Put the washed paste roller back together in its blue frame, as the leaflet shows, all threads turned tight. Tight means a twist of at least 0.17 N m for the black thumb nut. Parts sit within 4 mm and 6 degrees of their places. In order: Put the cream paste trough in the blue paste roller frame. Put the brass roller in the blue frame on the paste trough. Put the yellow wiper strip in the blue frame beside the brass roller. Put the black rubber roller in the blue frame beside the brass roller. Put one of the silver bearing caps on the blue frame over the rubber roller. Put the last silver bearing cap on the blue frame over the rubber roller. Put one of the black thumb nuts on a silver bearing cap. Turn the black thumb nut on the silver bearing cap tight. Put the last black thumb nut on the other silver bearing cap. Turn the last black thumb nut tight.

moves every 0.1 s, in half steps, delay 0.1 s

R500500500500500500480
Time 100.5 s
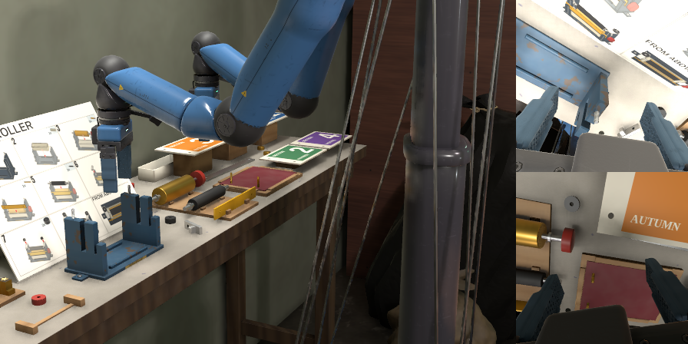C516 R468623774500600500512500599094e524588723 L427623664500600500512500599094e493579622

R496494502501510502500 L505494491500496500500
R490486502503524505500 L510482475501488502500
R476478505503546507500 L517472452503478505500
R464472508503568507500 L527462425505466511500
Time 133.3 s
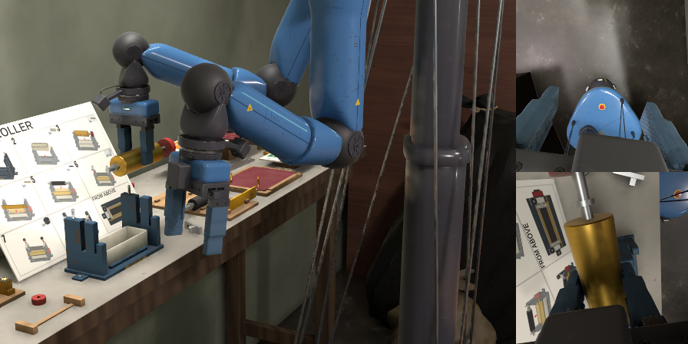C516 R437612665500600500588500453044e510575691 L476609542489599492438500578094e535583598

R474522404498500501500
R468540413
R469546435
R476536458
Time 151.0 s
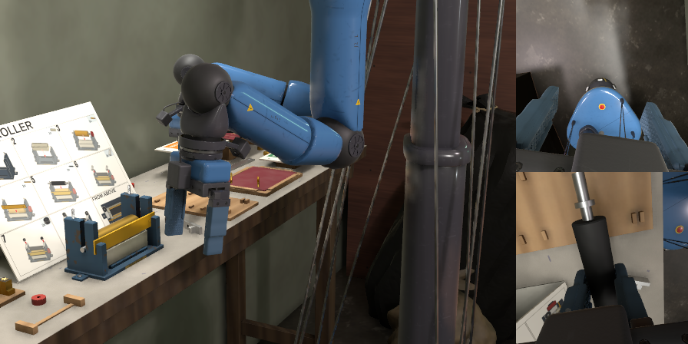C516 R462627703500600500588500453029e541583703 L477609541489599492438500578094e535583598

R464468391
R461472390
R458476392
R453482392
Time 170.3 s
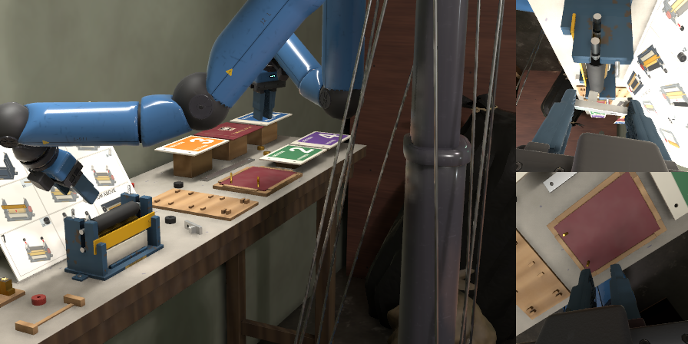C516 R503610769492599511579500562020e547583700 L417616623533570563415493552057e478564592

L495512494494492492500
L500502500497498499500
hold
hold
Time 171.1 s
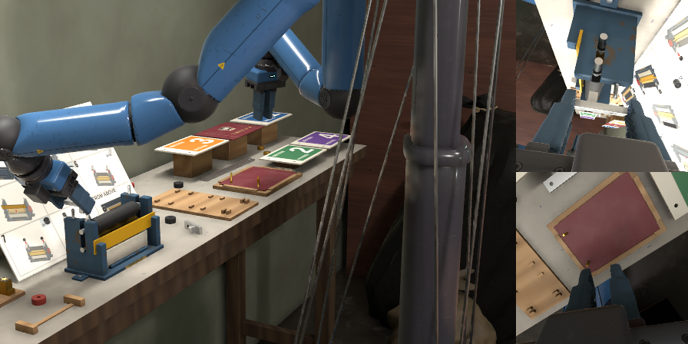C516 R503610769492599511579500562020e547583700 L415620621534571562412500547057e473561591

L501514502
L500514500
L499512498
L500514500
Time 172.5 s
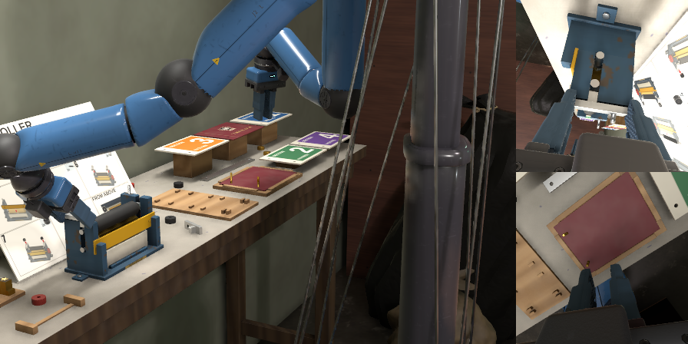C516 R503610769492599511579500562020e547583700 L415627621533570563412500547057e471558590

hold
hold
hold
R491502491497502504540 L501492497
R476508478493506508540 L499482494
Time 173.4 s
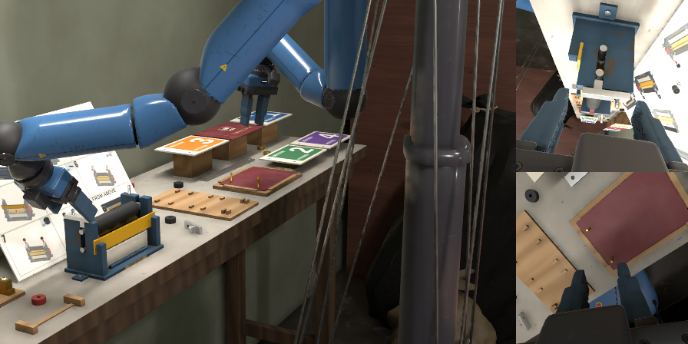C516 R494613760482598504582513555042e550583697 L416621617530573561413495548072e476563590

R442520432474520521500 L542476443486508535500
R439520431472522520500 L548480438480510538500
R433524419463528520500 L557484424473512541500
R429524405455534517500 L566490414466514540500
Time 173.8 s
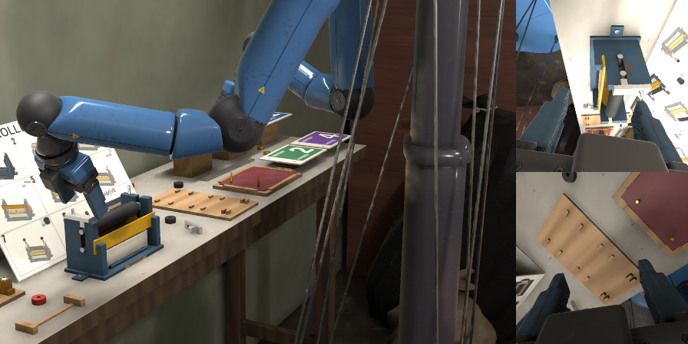C516 R480618745467594490586535537080e553583695 L424615605512586550419479555072e495575589

R432524397451538514500 L572494409462514531500
R439526394447538510500 L576498407457516522500
R452532390443540505500 L576498404456516514500
R468538389440544500500 L576496404456512510500
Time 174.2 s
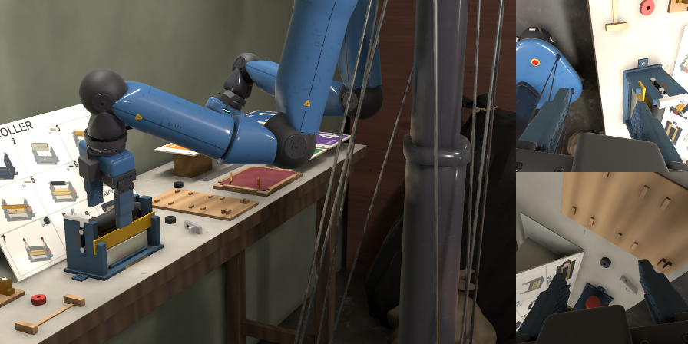C516 R466624723452582469587549497080e558582694 L439613585493597524431478569072e516582591

R489546392439546493500 L576496404459510506500
R508554399439546489500 L577492406465508501500
R528564409440546484500 L578490408478504499500
R538566427442542481500 L575490411488502499500
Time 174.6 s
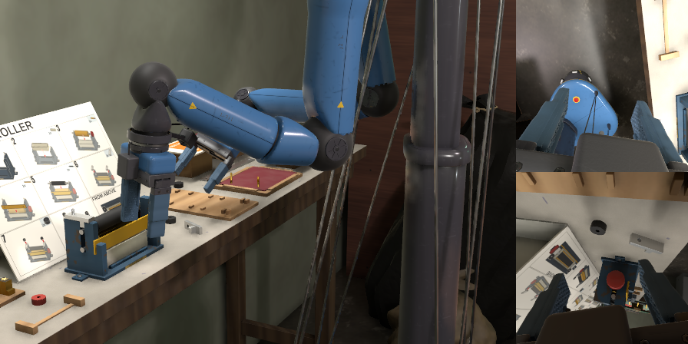C516 R462634699443567453580532449080e567580692 L456612565489599496438496578072e531583595

R536552450455534484500 L574490414
R526534470473522489500 L569492421
R512518488488510494500 L551494440
L531498463
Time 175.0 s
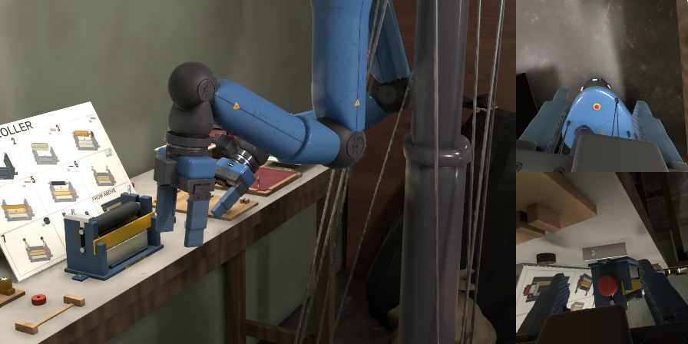C516 R469645688437558448565502424080e574578692 L472610546488599492439499579072e535583598

L514500482
L504500494
hold
hold
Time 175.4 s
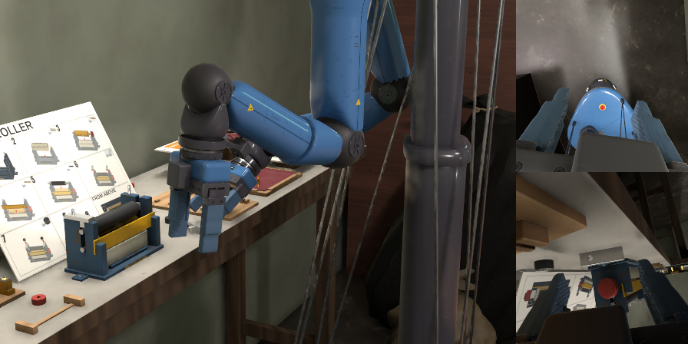C516 R470646687437557448564500423080e574578692 L477609541489599491439500579072e535583598

R496502495
R491506491
R485512487
R482518484
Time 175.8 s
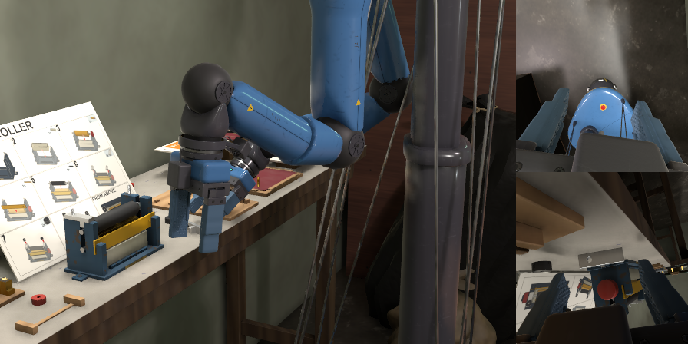C516 R468647686437557448564500423080e574578693 L477609541489599491439500579072e535583598

R480518485
R482516486
R488512488498500501500
R491508491
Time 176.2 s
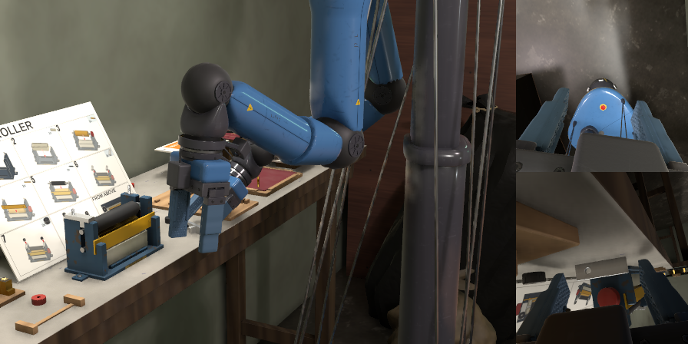C516 R464651682437557447564500423080e570580697 L477609541489599491439500579072e535583598

hold
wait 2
R500500500499500498460
R500500500499500498460
R500500500500500500460
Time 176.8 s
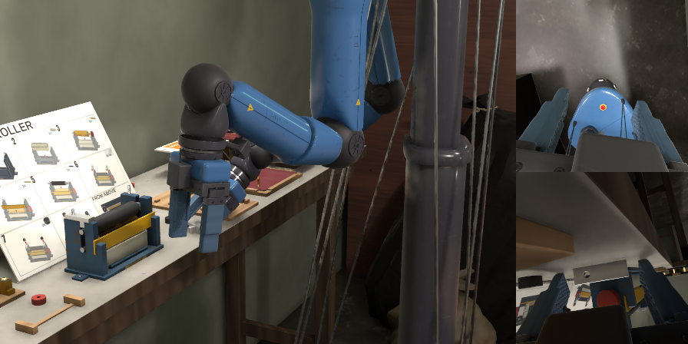C516 R463652682437557447564499423080e569580698 L477609541489599491439500579072e535583598

hold
hold
R500500500500500500460
R500500500500500500490
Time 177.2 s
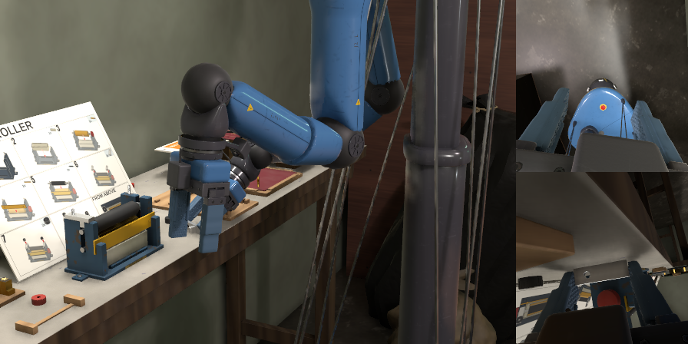C516 R463652682437557447564499423058e569580698 L477609541489599491439500579072e535583598

R500500500500500500490
R500494500502498499490
R500486500
R497464495504484489500
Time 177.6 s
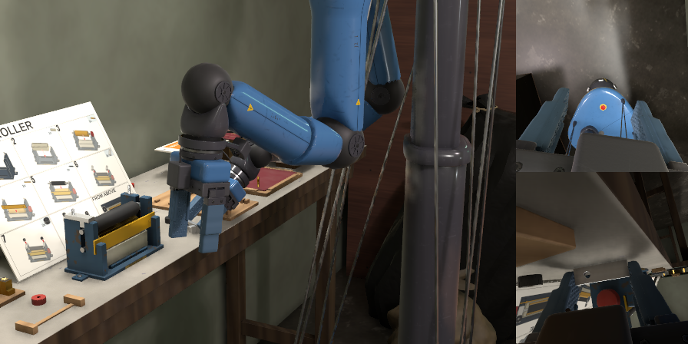C516 R463651682438558447565500424057e569580698 L477609541489599491439500579072e535583598

R495436489511464473500
R488420488523450456500
R483418488536446445500
R474418483549450444500
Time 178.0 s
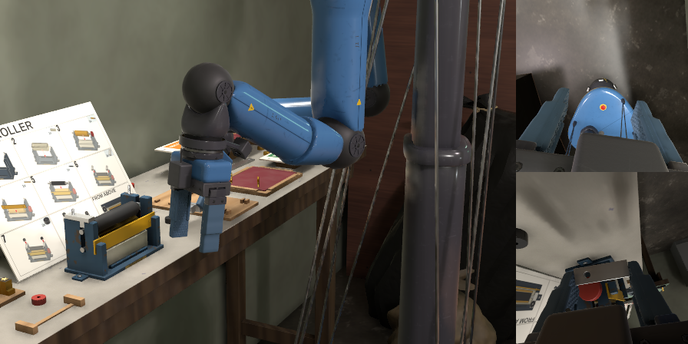C516 R462637679470576442583491444057e561582700 L477609541489599491439500579072e535583598

R459418473563460450500
R442424461574472465500
R425442449583484489500
R421462445580494506500
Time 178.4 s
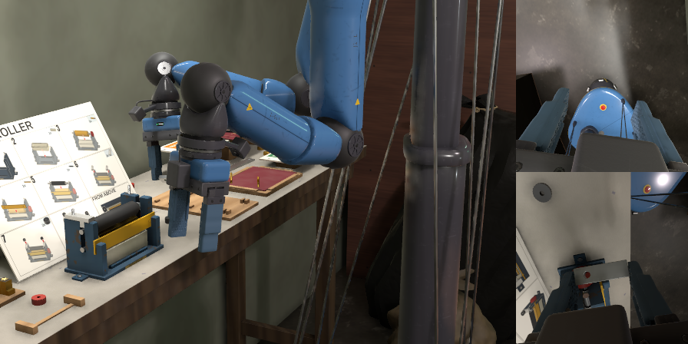C516 R451621673508599485591487460057e527582700 L476609542489599491439500579072e535583598

R438482454565500502500
R455498466550504494500
R463506473544506490500
R471506481538506487500
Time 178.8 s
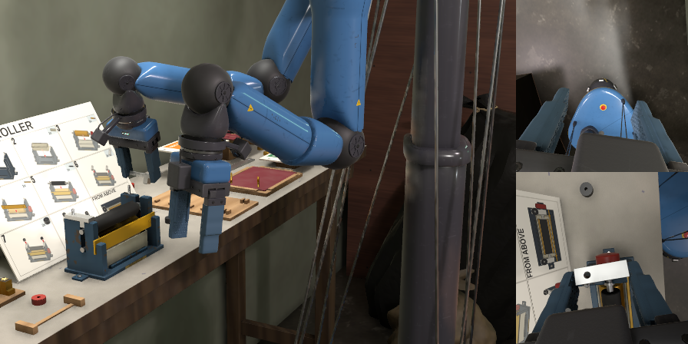C516 R439619663509594532591505458057e506572683 L477609541489599491439500579072e535583598

R485506487526508481500
R493506490518510478500
R497502495510506484500
R501498497504502494500
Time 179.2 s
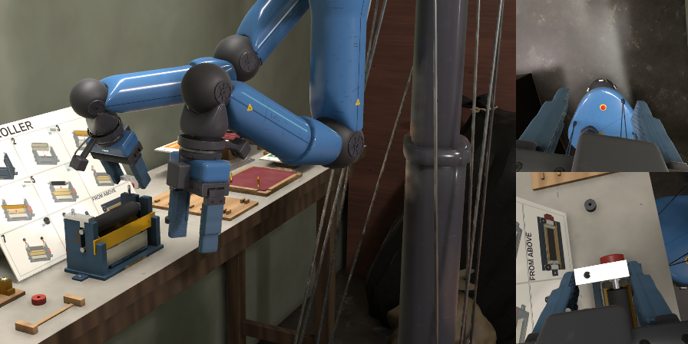C516 R435620660525583549589501454057e491558671 L476609541489599491439500579072e535583598

R503500501
hold
hold
hold
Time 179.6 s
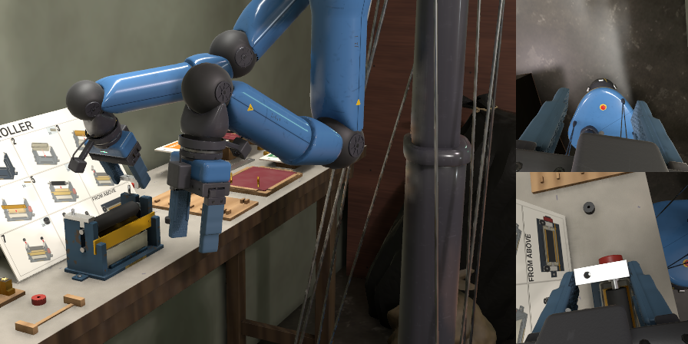C516 R436620660526583550589500453057e488555670 L477609541489599491439500579072e535583598

R500504500
R501506502
R501510502501502497500
R504512503
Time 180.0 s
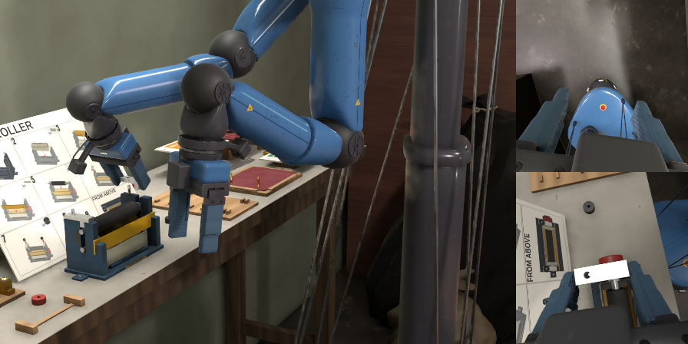C516 R436621660526583550588500453057e488555670 L476609541489599491439500579072e535583598

R501512502
R500514500
R500512500
R500512500
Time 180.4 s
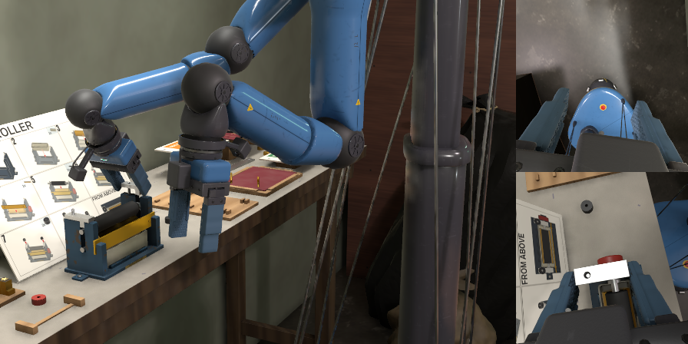C516 R436624661527582550588499453057e487553669 L477609541489599491439500579072e535583598

R500514500
R500514500
R502510499
R500506500
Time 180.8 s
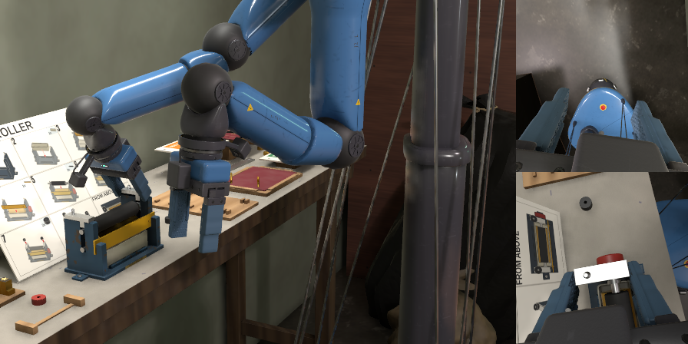C516 R436627661527582550588499453057e485551668 L477609541489599491439500579072e535583598

R500504500
hold
hold
R501504502499500498515
hold
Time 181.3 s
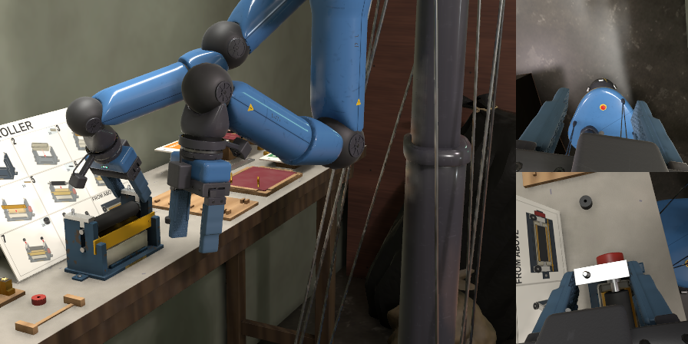C516 R436627660527582550588500453057e485550668 L477609541489599491439500579072e535583598

hold
hold
R501502502
hold
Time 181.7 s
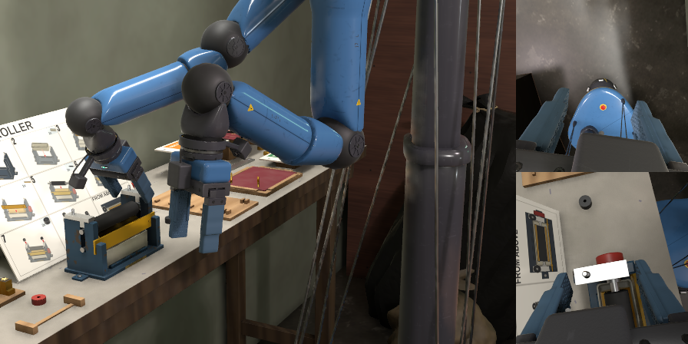C516 R436627660527582550588499453073e484550668 L477609541489599491439500579072e535583598

R500494500
R498482496
R495472498497494504476
R492468506491488509500
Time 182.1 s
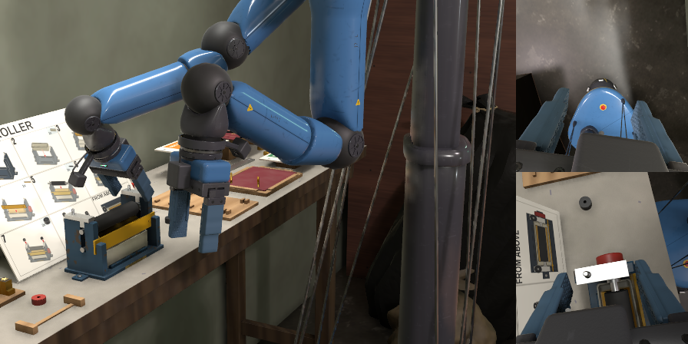C516 R436626660528582550588499453072e485551668 L477609541489599491439500579072e535583598

R493468514487484510500
R493466519485480511500
R496468533482468509500
R496468553478452506500
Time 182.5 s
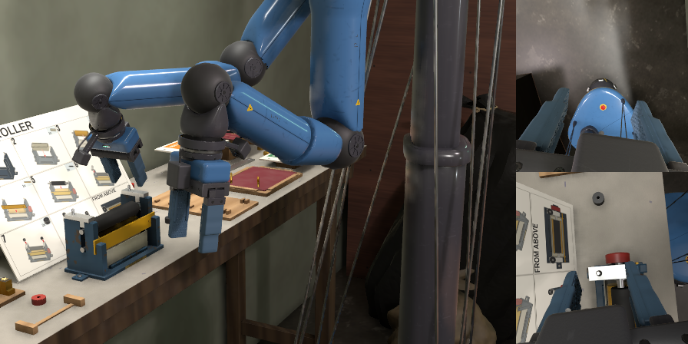C516 R434619662516588544593502463048e495562675 L477609541489599491439500579072e535583598

R498470567477440502500
R503472587481428493500
R512478605487420486500
R518490613491418480500
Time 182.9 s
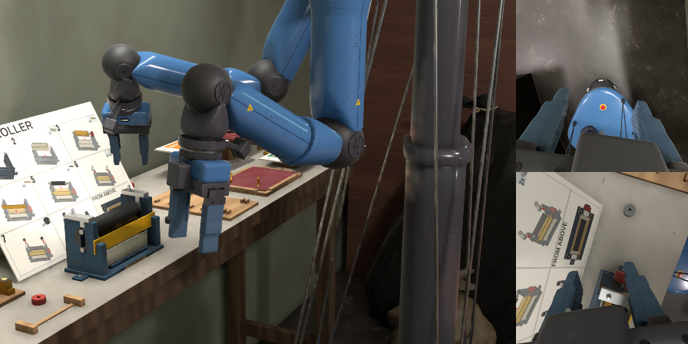C516 R433612677498595531600500507048e507573687 L477609541489599491439500579072e535583598

R521500616493418475500
R523508615493418472500
R524516612493418470500
R523524611490420469500
